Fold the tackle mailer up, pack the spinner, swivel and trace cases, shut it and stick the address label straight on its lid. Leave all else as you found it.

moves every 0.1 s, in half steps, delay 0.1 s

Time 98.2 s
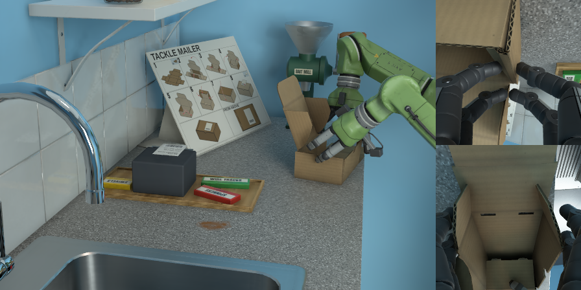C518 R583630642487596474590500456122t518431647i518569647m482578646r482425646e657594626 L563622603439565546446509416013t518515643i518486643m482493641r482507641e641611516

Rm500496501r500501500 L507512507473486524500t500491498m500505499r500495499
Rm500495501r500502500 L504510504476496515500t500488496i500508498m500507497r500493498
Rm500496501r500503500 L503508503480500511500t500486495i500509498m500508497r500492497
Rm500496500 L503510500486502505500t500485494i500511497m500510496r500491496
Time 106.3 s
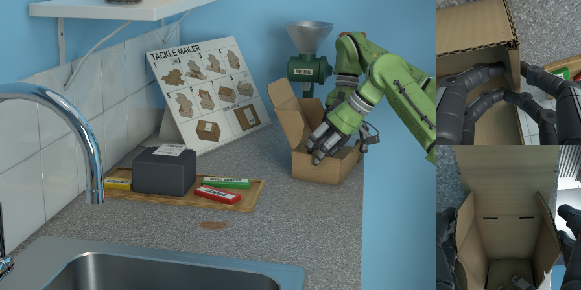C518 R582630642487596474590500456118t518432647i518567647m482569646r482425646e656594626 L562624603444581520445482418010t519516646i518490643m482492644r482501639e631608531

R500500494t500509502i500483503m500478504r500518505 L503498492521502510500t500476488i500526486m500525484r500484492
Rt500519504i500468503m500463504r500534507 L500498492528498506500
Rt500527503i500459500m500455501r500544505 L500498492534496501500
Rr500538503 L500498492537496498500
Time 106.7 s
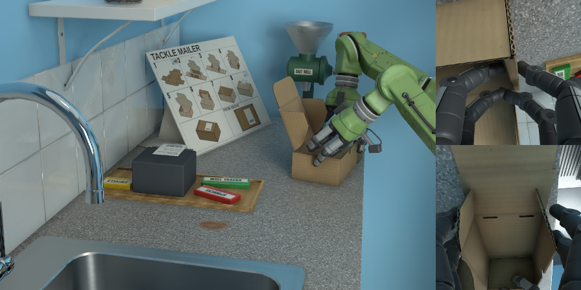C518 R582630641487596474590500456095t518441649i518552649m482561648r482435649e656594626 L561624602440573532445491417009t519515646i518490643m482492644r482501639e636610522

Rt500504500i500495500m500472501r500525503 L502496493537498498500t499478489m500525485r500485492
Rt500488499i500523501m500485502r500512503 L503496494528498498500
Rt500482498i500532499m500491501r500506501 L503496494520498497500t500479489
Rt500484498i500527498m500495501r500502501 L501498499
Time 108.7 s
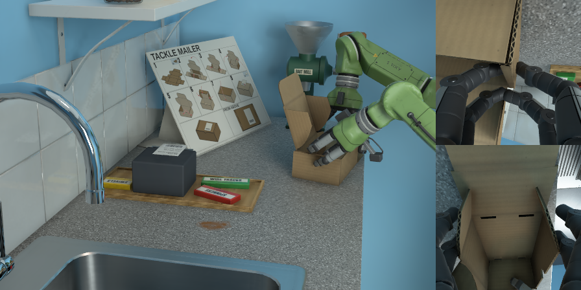C518 R582630641487596474590500455114t518435647i518565647m482565647r482435646e656594626 L561623601440564549448516416007t518514645i518490643m482492644r482501639e643612514

hold
hold
hold
Li500527484
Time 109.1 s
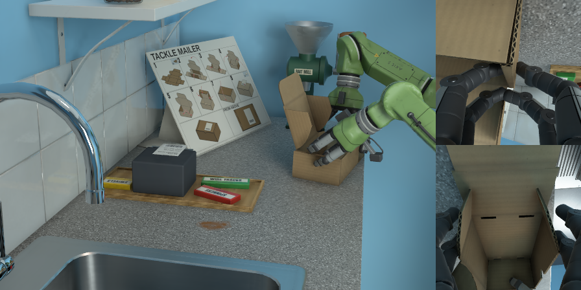C518 R583630641487596474590500455114t518435647i518565647m482565647r482435646e657594625 L562623601440564549448516416007t518514645i518490643m482492644r482501639e643612514

Rt500502500i500499500r500501500 Lt500485494i500521489m500520489r500490496
Rt500505501i500492502m500493502r500509502 Lt500490496i500515492m500514493r500496499
Rt500512502i500482503m500482503r500519503 L501500499t500493498i500511495m500509495r500500501
Rt500519502i500471502m500471502r500530502 Lt501495499i500507497m500505497r500504503
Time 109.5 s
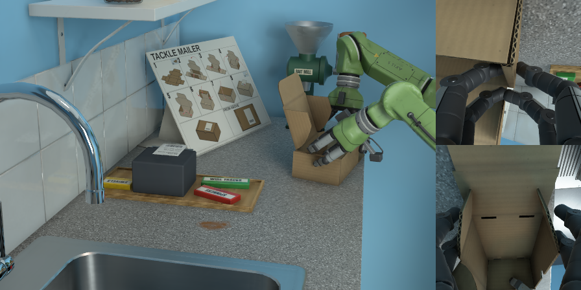C518 R583630641487596474590500455107t518438647i518561647m482564647r482436647e657594625 L562623601440564549448516416008t518514646i518490643m482491644r482501640e643612514

Rt500518501i500473500m500469501r500532501 Lt501499500i500502499m500500499r500508504
Rt500510501i500484500m500471502r500530502 Lt501501500i500497501m500496501r500509504
Rt500495500i500509500m500485502r500516502 Lm500495502
Rt500489499i500521499m500491502r500510502
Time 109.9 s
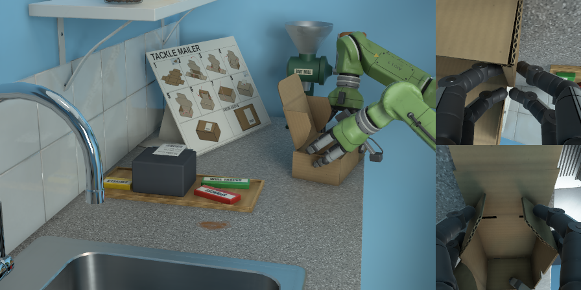C518 R583630641487596474589500455069t518453649i518538649m482562647r482438647e657594625 L561623601440564549448516416013t519516646i518487644m482491644r482510644e643612514

Rt500488498i500522498m500494501r500507501 L503502500499500501500i500501500m500499500r500501500
Rt500492499i500513498m500496501r500505501 L504502501494498503500m500502499r500498499
Rt500495499i500504499m500497501r500504501 L504502504490496501500t500501500i500500499m500501499r500499499
Rt500497499i500504499m500498500r500501500 L506500509486494500500t500502500i500499499m500500499r500500499
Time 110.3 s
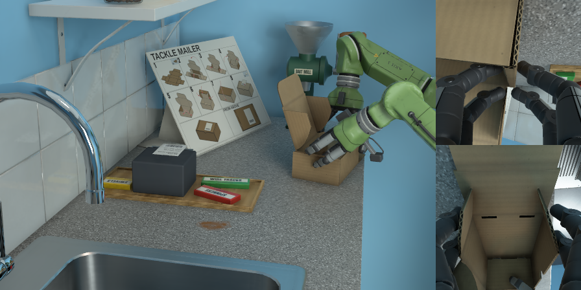C518 R583630641487596474589500455103t519440648i518559648m482564647r482437647e657594625 L562623601439564547449513415015t519517646i518486645m482489644r482511644e643612514

Rm500498499r500502500 L507500510482492501500t500501500i500500499r500500499
Rm500497499 L507500507487494501500i500499500m500499500r500501500
Lt500504500i500494501m500493501r500507501
Rm500496500r500503500 Li500491502m500491502r500509502
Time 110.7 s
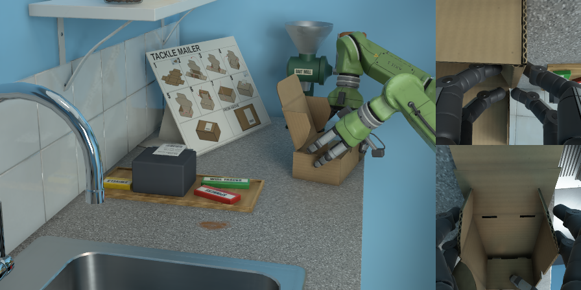C518 R583630641487596474590500455108t519438647i518562647m482564646r482436647e657594625 L562623602437568538453505412019t519520647i518485644m482489644r482511644e638612518

Rr500504500 Lt500504499i500489502m500490502r500509502
Rm500496501 L503498500497498500500i500490503m500493502r500507502
R501498499r500505500 L504498504490496501500t499501499i500493502
L504498504490494501500i500498501m500500501r500500501
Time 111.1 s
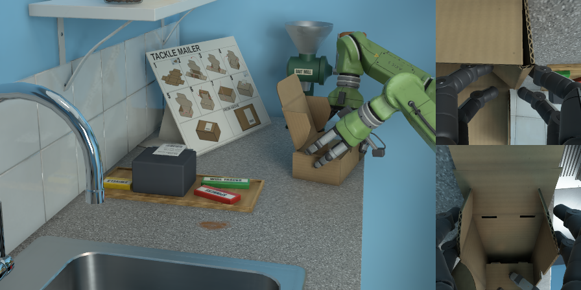C518 R583630641487596474590500455108t519438647i518562647m482564646r482436646e657594625 L563623603437569535454503411037t519525646i518472647m482478646r482522646e637612520

Rm500495502r500505501 Lt500494499i500509498m500507498r500493498
Rm500494502 L503498500499498501500t500490498i500516496m500513496r500487496
Li500514496m500511496r500489496
Li500507498m500506498r500494498
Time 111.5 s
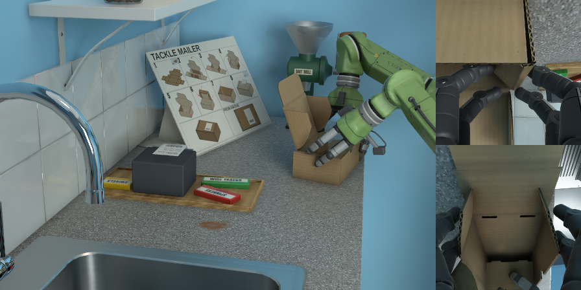C518 R583630641487596474590500456108t519438647i518562647m482564646r482437646e657594625 L563623603435569532456500410025t518522646i518481645m482488643r482512643e636611521

Rm500493502 Li500501500m500501500r500500501
Rr500506502 Lt500495499m500499502
Rm500493501 Lt500496499i500498501m500497502r500504502
R501502499m500493501 L503498500500502500500i500497502m500497502
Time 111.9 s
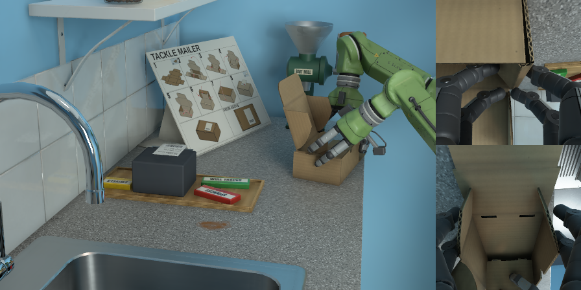C518 R583630641487596474590500456108t519438647i518562647m482563647r482436646e657594625 L563623603435569532455500410024t518522646i518482645m482489644r482511644e636611521

L503498500500504500500t500497499i500497501m500497501r500504501
R501504496m500493501r500507502 L504498499m500497501r500503501
R501504496 L504498499500502500500t500498500m500497501r500503501
R501504499r500508502 L504500499500502500500i500499500m500497501
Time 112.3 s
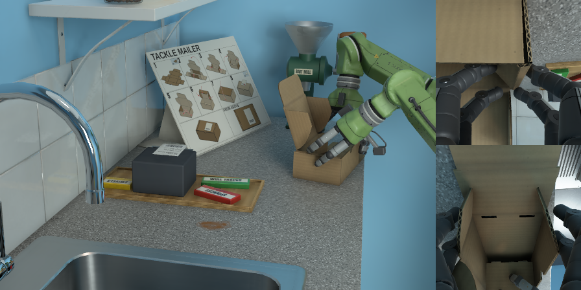C518 R583631641487596474590500456108t519438647i518562647m482563646r482436647e657595625 L563623603436569533454499411028t518522646i518478646m482485646r482516645e637611520

R501502499m500492501r500508501 Lt500498500r500502501
L501500499501502499500t500498499m500498500
Rr500508501
R501500499 Lr500501500
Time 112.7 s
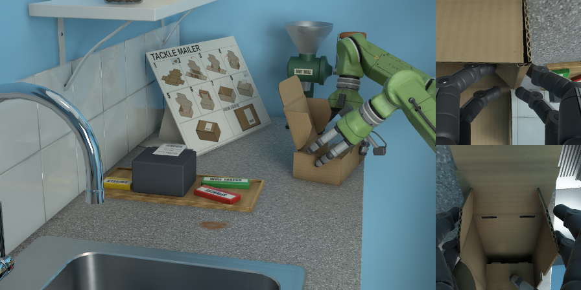C518 R583631641487596474590500456108t519438647i518562647m482563646r482437646e657595625 L563623603437570534452500412029t518523647i518478646m482483646r482517646e637611520

Lm500499500
Rm500491502r500509501 L503498500500492500500t500499500
L503498500499474499500t500499500m500501500r500499500
L500500500497466494500t500501500i500499500m500499500r500501500
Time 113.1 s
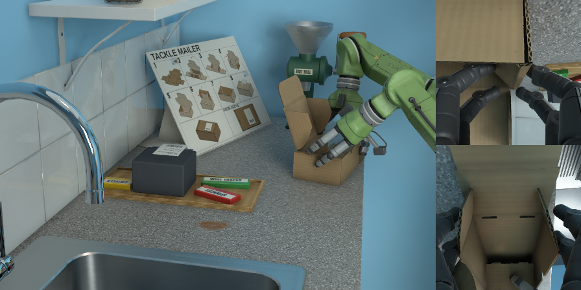C518 R583631641487596474590500456108t519438647i518562647m482563646r482437646e657595625 L563623603436570532456500410030t518523647i518477646m482482646r482518646e637611520

L500502500496470487500t500502500i500498500
Rm500490502r500509502 L499502499492482477500t500502500i500497500m500497500r500503500
L494504500489492466500t500502500i500497500m500497500r500503500
Rm500489502 L493506501487500457500
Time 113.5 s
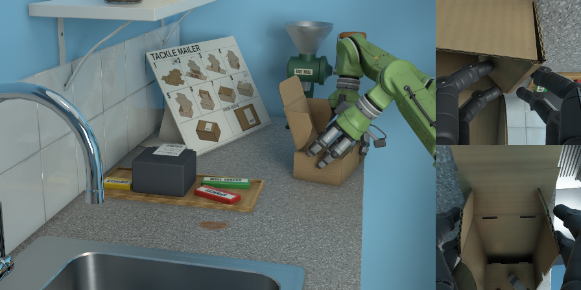C518 R583631641487596474590500456108t519438647i518562647m482564646r482437646e657595625 L563624602443580516473500404035t518526647i518474646m482480646r482520646e631609532

Rr500510502 L493506501487504455500t500499500
Rm500489502 L496506501487510457500r500499500
L496510501486516460500i500501500r500499500
R501500499 L499512501489520466500t500498499i500502500m500501500
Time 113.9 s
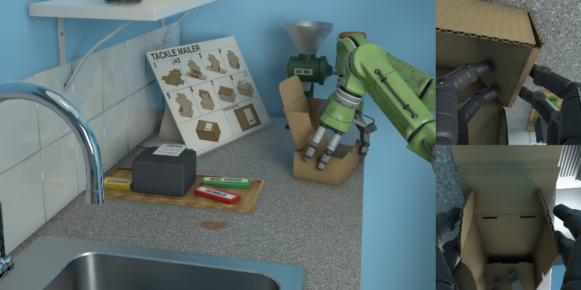C518 R583631641487596474590500456108t519438647i518562647m482564646r482437647e657595625 L562626603467594511468500405036t518525647i518473646m482479646r482521646e624604540

Rm500488503 L499510501492516477500t500495498i500507498m500506498r500494498
L499510499495512489500t500494498i500509498m500508498r500492498
L500510497497510494500t500494499i500509498m500509498r500490497
Rm500487502r500510501 L501512499499508496500t500494499i500507499m500509498r500489497
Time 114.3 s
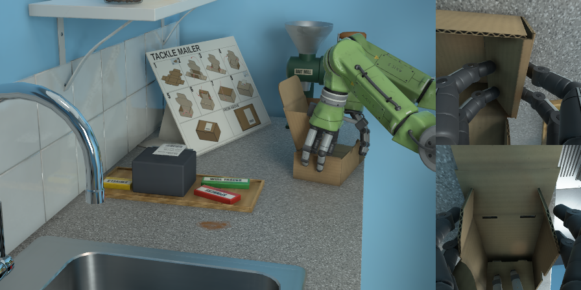C518 R583631641487596474590500456108t519438647i518562647m482563647r482437647e657595625 L562628603482598508458500409027t518521645i518478645m482482645r482519646e618599545

L501510499500506497500t500495499i500506499m500508498r500488497
Ri500501500m500488502 L501508499500504497500t500495498i500505498m500507497r500487496
Rr500510502 Lt500495498i500505498m500507497r500486496
Rt500499500i500502500m500489502r500509502 L501506499t500495498i500505498m500509496r500486495
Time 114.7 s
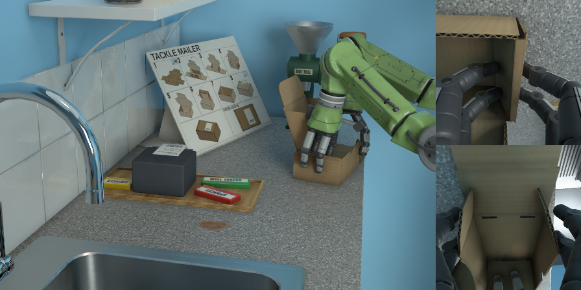C518 R583631641487596474590500456108t519438647i518562647m482563647r482437646e657595625 L561629602484598508455500411018t518517644i518483644m482486644r482516645e618599545

L501504496t500495498i500506498m500509496r500486495
Rt500498500m500490502r500507502 Lt500495499i500506498m500511496r500486495
L503502497t500495499i500507498m500512495r500486495
Rt500498500i500501500m500491503 L503502497t500495499i500508497m500513494r500486495
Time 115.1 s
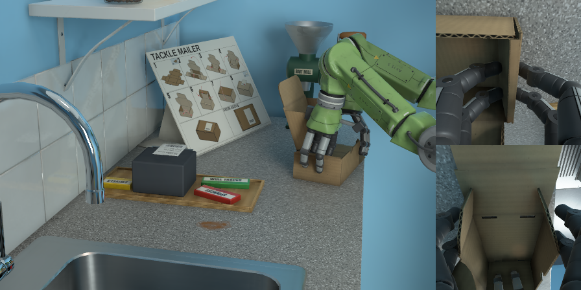C518 R583631641487596474590500456112t519436647i518564647m482563647r482437647e657595625 L561630602485598508455500411012t518514643i518486644m482488644r482513643e618600544

Rt500499500m500492502r500506502 L503502497t500495498i500509497m500514494r500485494
Lt500495498i500509496m500516493r500484494
Rm500492502r500505502 L501500499t500494497i500511495m500517492r500484493
L501500499i500512495m500518491r500482492
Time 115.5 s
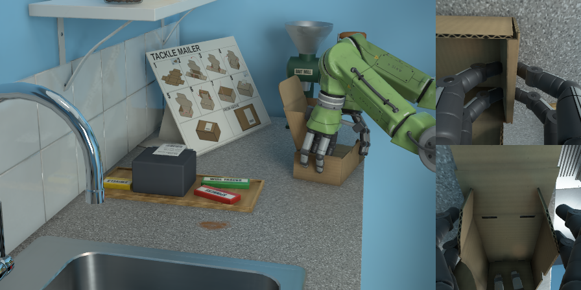C518 R583631641487596474590500456114t519435647i518565647m482563647r482437647e657595625 L561630602485598508455500411010t518513643i518487643m482488644r482512643e618600544

Rm500493502 Lt500493497i500513495m500519491r500481492
Rr500505501 Lt500493497i500513494m500519490r500481491
Li500509496
Rm500494501r500504501
hold
Rr500503501
hold
Rm500495501r500503500
L503500500494500503500
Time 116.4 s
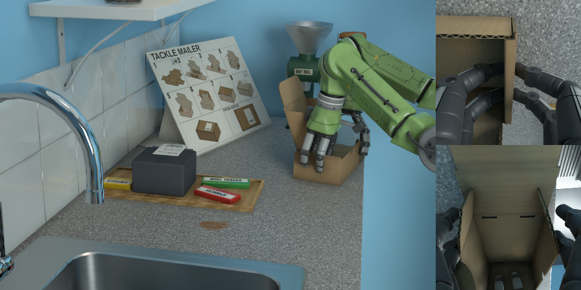C518 R583631641487596474590500456114t519435647i518565647m482564647r482436647e657595625 L561630601485598508455500411005t518511642i518490642m482491643r482510643e618600544

Rr500503500 L504502501486500508500
Rm500496501 L504502504477502511500r500482492
Rr500502501 L504504504476502512500
L504506504479500510500
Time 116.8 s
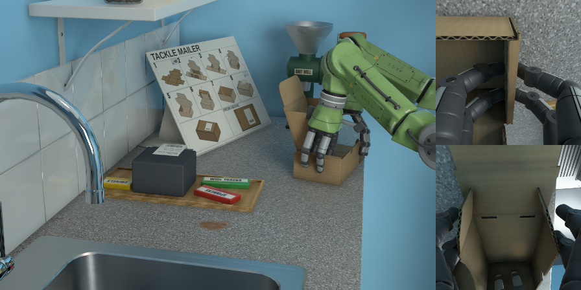C518 R583631641487596474590500456114t519435647i518565647m482563647r482436647e657595625 L561630602480598499455490411005t518511642i518490642m482491643r482511643e618598546

Rm500497501 L504506501483500508500r500480491
L504506501489502505500i500508497m500515492r500479490
L503506500494502503500
Rm500497501r500502500
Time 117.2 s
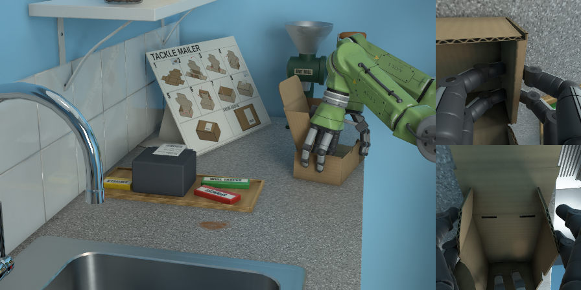C518 R583631641487596474590500456114t519435647i518565647m482564647r482436647e657595625 L561630602474596488456477413005t518511643i518491642m482492642r482512644e618596549

hold
Rm500498500 Li500507497
Rr500501500 Lr500478489
Lm500514493
Lt500486493i500517492m500523486r500470482
Lt500485492i500519491m500525485r500467480
L504506499499502501500t500485492m500526484r500467479
Rm500499501 L503506497500502503500
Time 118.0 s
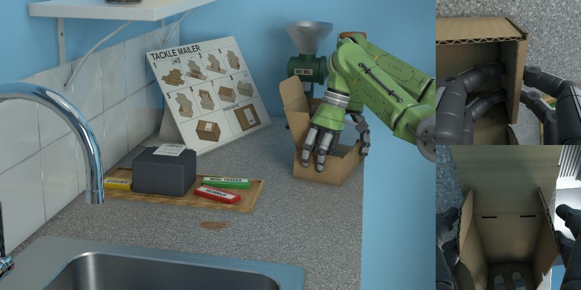C518 R583631641487596474590500455114t519435647i518565647m482564647r482436647e657595625 L561630602473595487456476413004t518511643i518491641m482493642r482512643e618596549

Rr500500501 L503508497
L503512497500502503500
L503516497500502503500t500485492r500467478
Rm500499500r500500499 L503522497501502504500
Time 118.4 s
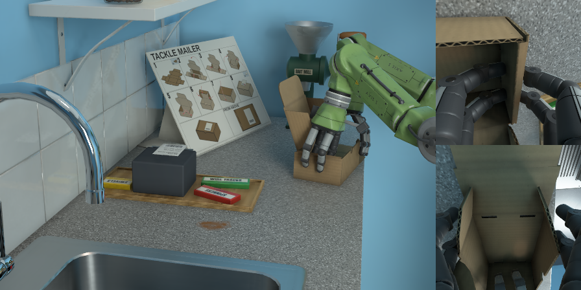C518 R583631641487596474590500455114t519435647i518565647m482565647r482435647e657595625 L561630602471595488456476413004t518511642i518491641m482493642r482512643e619597549

L503526497
L503530497t500484491i500522488r500469481
Rm500501500 L503530497499502501500
hold
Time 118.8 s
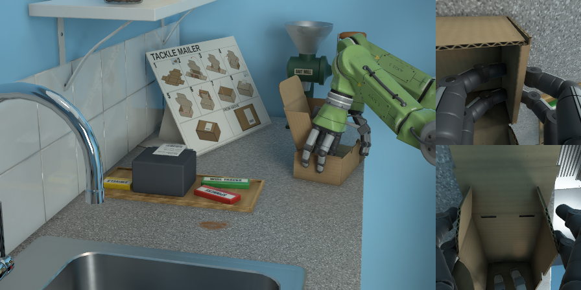C518 R583631641487596474590500455114t519435647i518565647m482564647r482434646e657595625 L561631602469595490457477413003t518511642i518492640m482493641r482513643e619598548

Rr500501501
hold
hold
Rt500495500i500505500m500505500r500495501 L500520494502502493500
Rt500493500i500508500m500508500r500492500 L500508494507502487500
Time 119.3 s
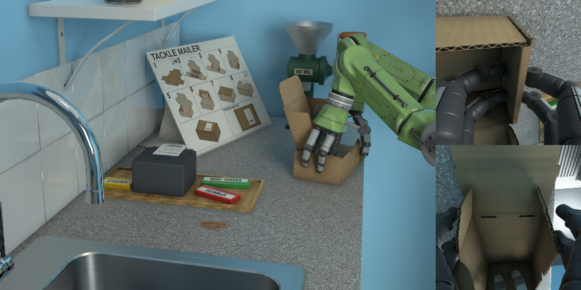C518 R583631641487596474590500455114t519435647i518565647m482565647r482434647e657595625 L561631602469595490457477413004t518512642i518492640m482494641r482513643e620599548

L500502494510500487500
Rt500497500r500497500 L500496494509500492500
L501496496
Rm500499500r500501500
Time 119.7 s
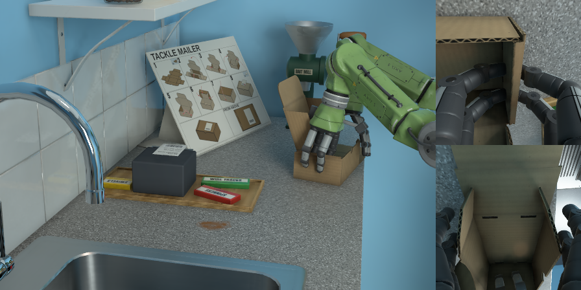C518 R583631641487596474590500455126t519428647i518573647m482574647r482426647e657595625 L561630602476597496456486412003t518511642i518492641m482493642r482512643e619598547

Lt500490495i500515492m500519489r500477488
Lt500491496i500514494m500518490r500479490
L501504499497502503500t500492497i500512495m500516491r500480491
L503510500491502506500t500489495i500516492m500520488r500477488
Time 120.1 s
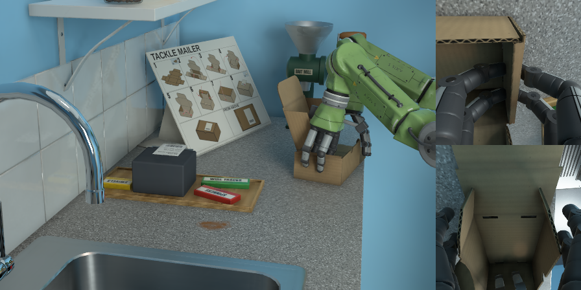C518 R583631641487596474590500455126t519427647i518573647m482573647r482428647e657595625 L561630602476597496455485412004t518511642i518491641m482493642r482512643e619598547

L504516501487500510500t500486493i500520489m500523486r500473485
L504524501484500512500t500484491i500523487m500526483r500469482
L506528500484502510500i500522488m500525484
L504530499486502508500i500521489m500524485r500468481
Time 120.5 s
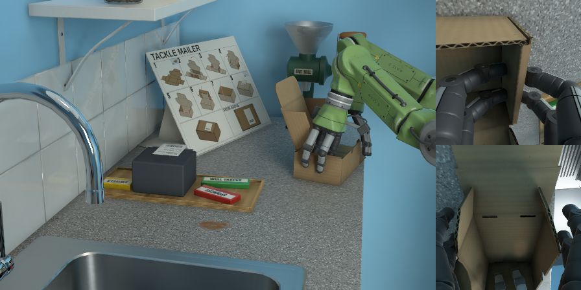C518 R583631641487596474590500455126t519427647i518573647m482573647r482427646e657595625 L561631602468594488457475413004t518512642i518492640m482494641r482513643e619598548

L503532497
Li500520490
hold
hold
hold
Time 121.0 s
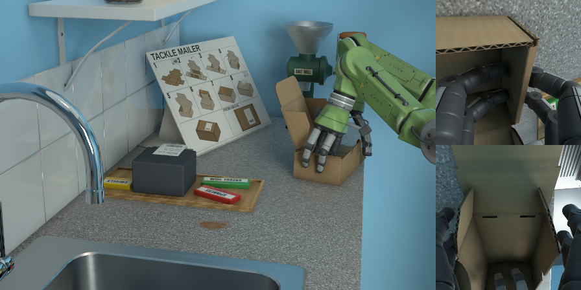C518 R583631641487596474590500455126t519427647i518573647m482573647r482427646e657595625 L561631602466593485458470414004t518513643i518493639m482495641r482515644e620598550

hold
R496502501
R494502503
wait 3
L500516494506502489500t500484492i500517493m500520488r500469483
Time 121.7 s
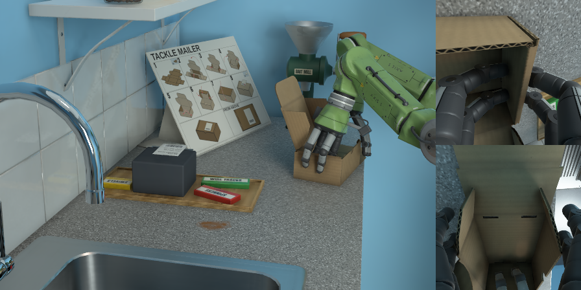C518 R583631641487596474590500455126t519427647i518573647m482573646r482427646e657595625 L561631602466593485458470414004t518513643i518493639m482495641r482515644e620598550

L499504493516502482500t500489495i500511496m500514493r500478490
Rm500499500 L499500493516502485500t500497499i500504499m500505498r500492498
L500498494513500490500t500501500i500501499m500501500r500500501
Rm500498501 L501496496509500494500m500502499
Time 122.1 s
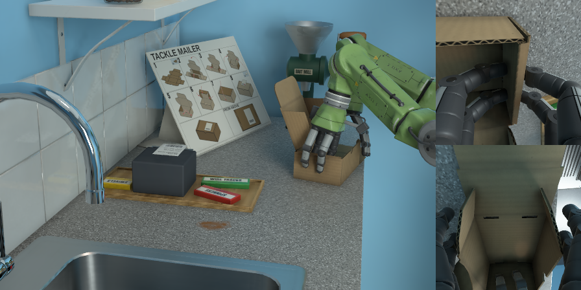C518 R583632641487596474590500455126t519427647i518573647m482574646r482427646e657595625 L561631602474596493456481412004t518513642i518492640m482494641r482513643e619598548

L501496496507500496500
Rm500498501 L501496496t500499500
L501496496504500499500i500503498
L500496497506500500500t500498499m500503498r500498499
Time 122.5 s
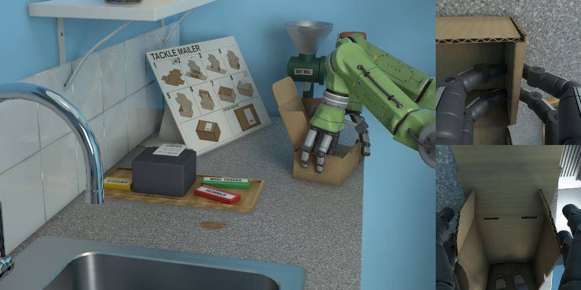C518 R583631641487596474590500455126t519427647i518573647m482573647r482427646e657595625 L561630602477597498455487411007t518515643i518491640m482493642r482515645e619599546

Lm500504498
L501498499503500500500t500497499i500504498r500497499
Lm500505498
Li500504497r500497499
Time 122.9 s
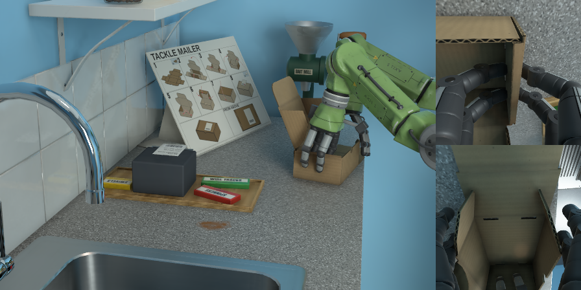C518 R583631641487596474590500455126t519427647i518573647m482573647r482427646e657595625 L561630602477597500455489411006t518514643i518492640m482493642r482515644e619599545

Rr500501501 Lt500497499i500505497m500506497
Lt500500499i500502497m500503497r500500499
L501500499t500507501i500493501m500493500r500507500
L501502499t500512503i500486505m500484503r500511501
Rr500502501 Lt500515504i500481507m500480505r500512502
L501502499t500508503i500486506r500507502
